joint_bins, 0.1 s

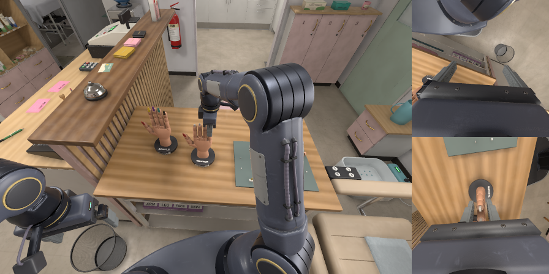R joints -32 39 -35 84 1 63 -66, 520 -173 201, 0 0 -100, -93 36 0, 29. L joints -32 -22 -6 128 -20 84 31, 221 214 292, 0 0 -100, 0 100 0, 110. Torso joints 547. Camera 47 -21 738, 63 -18 -76, -27 -96 0

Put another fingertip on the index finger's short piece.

127 126 127 126 127 133 130 67 128 128 128 128 128 128 128 255 128
